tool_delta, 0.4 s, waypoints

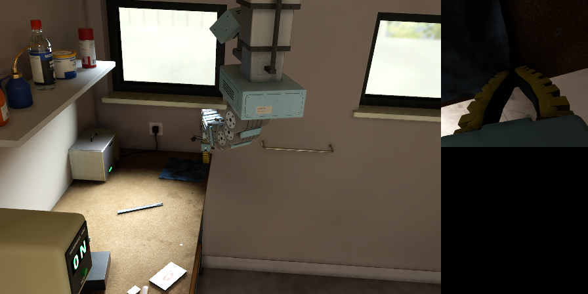R -39 1078 2011, 0 100 0, 12 0 99, 0. Base. Camera 1085, 2 44 90, 100 -4 0

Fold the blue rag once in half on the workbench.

R507490487500500499499 B500500500
